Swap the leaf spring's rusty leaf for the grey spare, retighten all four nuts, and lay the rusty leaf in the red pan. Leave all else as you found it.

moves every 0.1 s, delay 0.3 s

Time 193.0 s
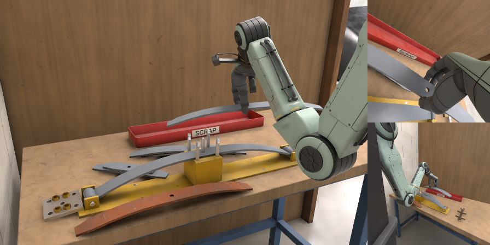C521 R545578492514599502496499600039t520527649i531585650m509585650r486552567e578580410

R464495472500488499500
R467497474499489499500
R472502477499490499500
R477508481500492500500
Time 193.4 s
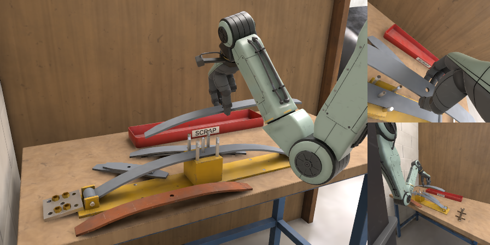C521 R528576479517598505475499597039t520527649i531585650m509585650r486552567e573580406

R485517488500495500500
R492523494500497500500
R498521497
R500515499
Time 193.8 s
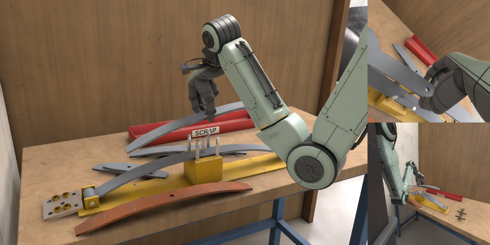C521 R516579469518598507462500592039t520527649i531585650m509585650r486552567e573581402

R500506500500500501500
hold
hold
hold
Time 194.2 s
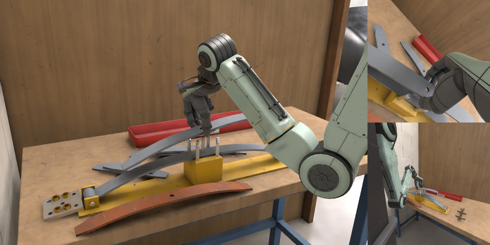C521 R515589468518598507460500592039t520527649i531585650m509585650r486552567e578583398

hold
R501496500499500499500
R501497500
R501498500499499499500
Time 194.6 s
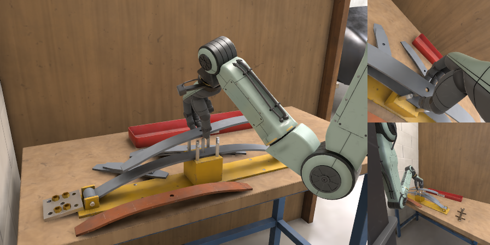C521 R515589469517598507460500592039t520527649i531585650m509585650r486552567e578583398

R501500500
R500500500
R500501499
R500501499
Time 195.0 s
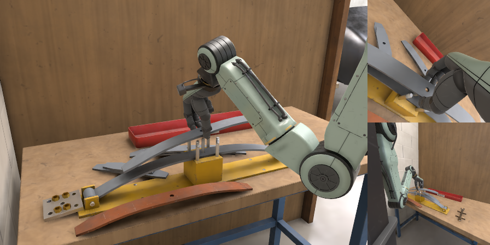C521 R515589469519598506460502591039t520527649i531585650m509585650r486552567e577582399

R501501499
R501501499
R501502499
R500502499
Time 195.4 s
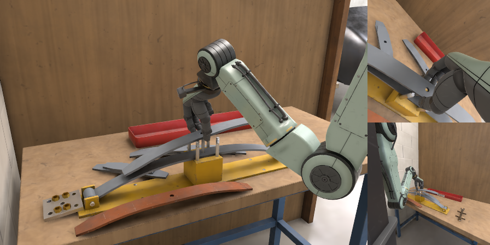C521 R515592469519598506459502591039t520527649i531585650m509585650r486552567e578583398

R500500500
hold
hold
R500501500t501515497i499493499m499492498
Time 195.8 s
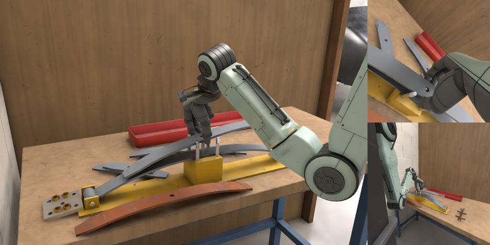C521 R515594469519598506460502591039t520527649i531585650m509585650r486552567e579583397

Rt500499500i500499500m500499500
R501500499i500501500m500501500
hold
Rt500500499i500501500m500501500
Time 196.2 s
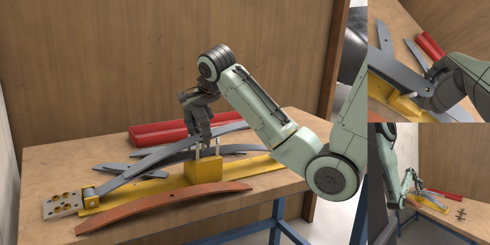C521 R515594469518598506459502591041t520526649i531586650m509586650r486552567e579583397

Rt500499500i500501500m500501500
Rt500495500i500505500m500505500r500500501
Rt500492500i500509499m500509499r500498505
Rt500491500i500510499m500510499r500499506
Ri500506500m499506500r500499506
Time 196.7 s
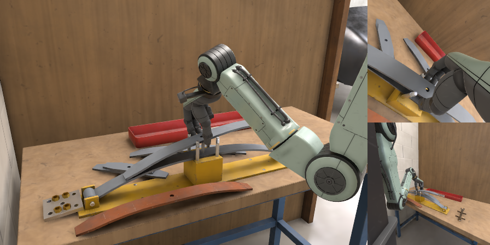C521 R516594469519598506459502591045t520524648i531588650m509588650r486552567e580583397

Rr500499506
Rt500499500r500498505
Rr500498504
Rr500499503
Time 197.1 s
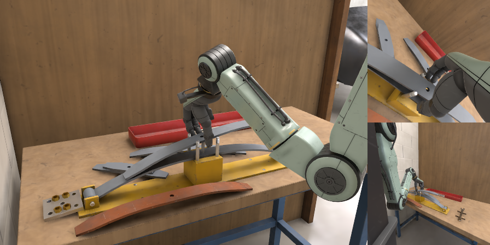C521 R516594469519598506459502591064t520515648i531598650m508598650r486551574e580583397

R500495500
R500486500
R504481502
R512483505500500501500
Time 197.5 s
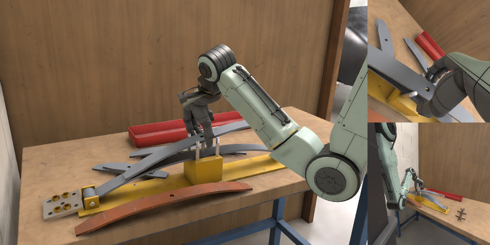C521 R516594469519598506460502591065t519514648i531598650m508598650r486548579e579583397

R522488509500500502500
R532493513500500503500
R534496514501500503500
R528498511
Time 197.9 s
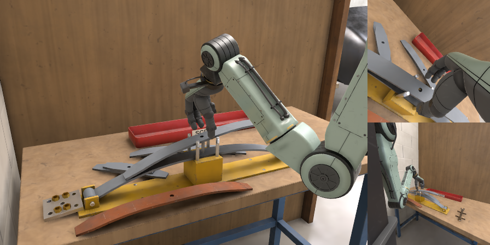C521 R519587470517598506459501591065t519514648i531598650m508598650r486548580e579583399

R517499506501500501500
hold
R500500500
hold
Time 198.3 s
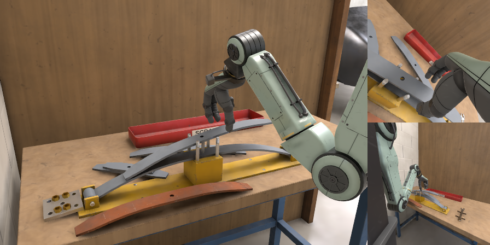C521 R532585476514599507459499591065t519514648i531598650m508598650r486548580e585584397

hold
hold
hold
R500501501
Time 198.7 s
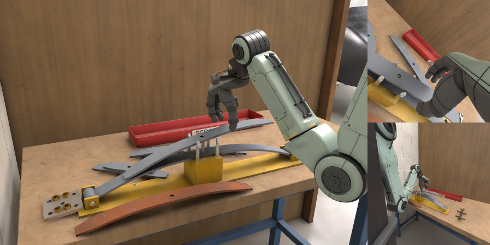C521 R533585476513599507459499591065t519514648i531598650m508598650r486548580e585584397

hold
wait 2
R500506500t500504500i499496500m500496500
R499511500499499500500t500505500i499495500m500495500
R500513500t500505500i500495500m500495500
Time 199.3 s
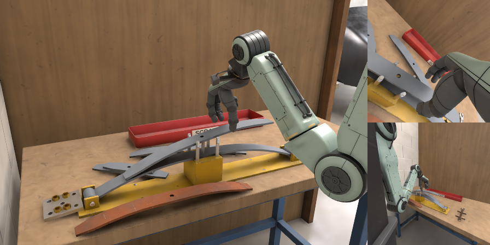C521 R533585476513599507459499591065t519514648i531598650m508598650r486548580e585584397

R500511500t500504500i500495500m500495500
R500506500t500504500i500495500m500495500
Rt500504500i500495500m500495500
Rt500504500i500495500m500495500
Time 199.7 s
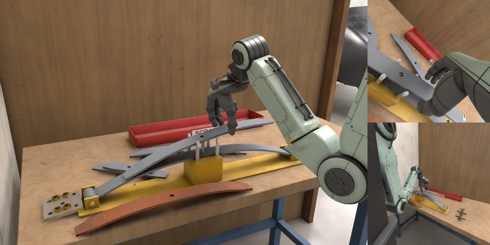C521 R533590476514599506458500591055t520519649i531593650m508593650r486548580e587584395

Rt500504500i500495500m500495500
Rt500504500i500499500m501500500
Rt499500500i500499500m500499500
Rt500511498i499494499m500495498r500500498
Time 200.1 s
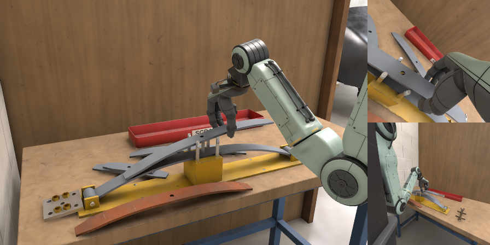C521 R533591476513599507458499591045t520523649i531587650m508587650r486548580e588584395

Rt501522495i499488497m499488496r500500496
Rt503530492i498484496m499485495
R500500500r500500496
Rt503530492i499484496m500485495r500500497
Rr500500497
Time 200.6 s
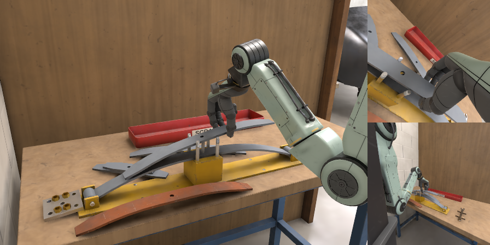C521 R533591476513599507459500591040t520526648i531585650m508585649r486549577e588584395

Rr500501497
hold
Rr500501497
R500497499501500499500
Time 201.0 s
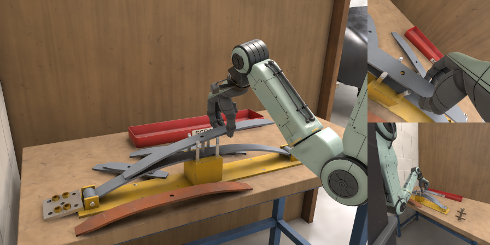C521 R533591476513599507459499591039t520526648i531584650m508584649r486549573e588584395

R500494499501501499500r500501497
R500492500501501499500
R501490500501500498500
R503492501r500501499
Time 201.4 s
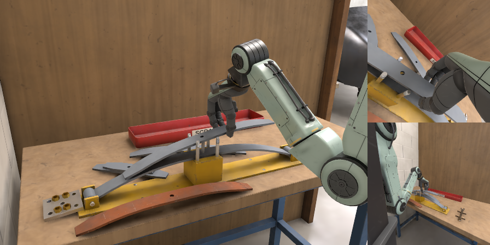C521 R533591476514599507459499591039t520526649i531584650m509584650r486550570e587584395

R504494501
R503494501
R501494500
hold
